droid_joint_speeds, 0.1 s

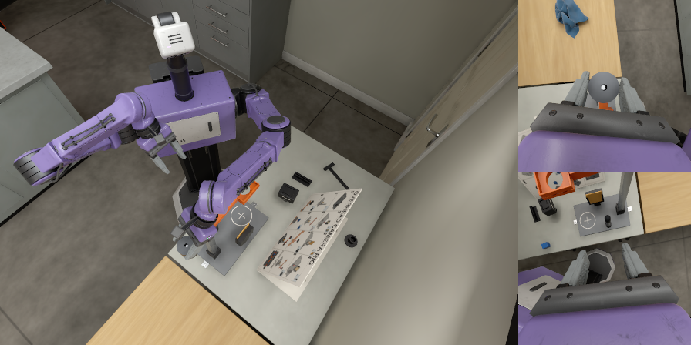R joints 120 51 117 132 77 118 18, 309 -96 384, 39 25 -89, 53 -85 0, 60. L joints 114 5 92 58 93 85 -40, 577 -122 370, 20 -54 -82, -94 -33 -1, 53. Torso joints 766. Base. Camera 812 -30 1166, -43 20 -88, 34 94 5

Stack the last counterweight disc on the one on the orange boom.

[0.00, 0.00, 0.00, 0.00, 0.00, 0.00, 0.00, 0.36, -0.03, 0.02, -0.01, 0.05, -0.01, -0.04, 0.03, 0.54, 0.000, 0.000, 0.000, 0.00]
